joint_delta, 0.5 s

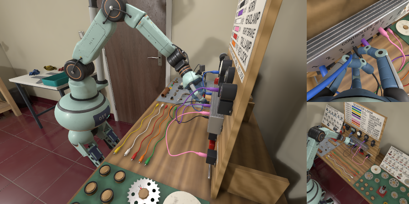R joints -15 31 96 -84 38 -121, 652 29 1007, 65 -44 -62, -75 -52 -42, 18, tips 0 28 102, 9 3 142, -13 0 144. Torso joints 268. Base. Camera 658 -554 1305, -35 80 -48, 92 38 -4

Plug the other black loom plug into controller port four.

R502503493502496498485t500500500i484496490m520497489 B500500500
